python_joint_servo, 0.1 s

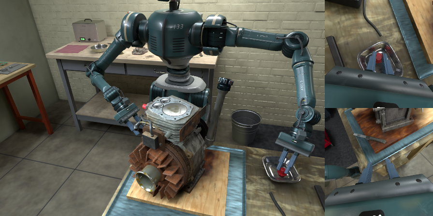R joints 32 39 -59 108 -110 49 -32, 401 -23 64, 13 72 -68, 98 -19 -1, 38. L joints 97 89 -135 78 -37 29 -70, 411 574 56, 54 -21 -81, -36 -93 0, 16. Torso joints 464. Base. Camera 1128 456 697, -77 -38 -52, -42 91 -5
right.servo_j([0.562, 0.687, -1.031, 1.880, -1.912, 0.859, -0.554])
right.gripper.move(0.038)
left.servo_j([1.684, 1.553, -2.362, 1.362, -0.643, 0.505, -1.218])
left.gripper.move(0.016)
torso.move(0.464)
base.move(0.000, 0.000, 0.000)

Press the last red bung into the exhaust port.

left.servo_j([1.719, 1.593, -2.318, 1.400, -0.789, 0.545, -1.097])
left.gripper.move(0.000)
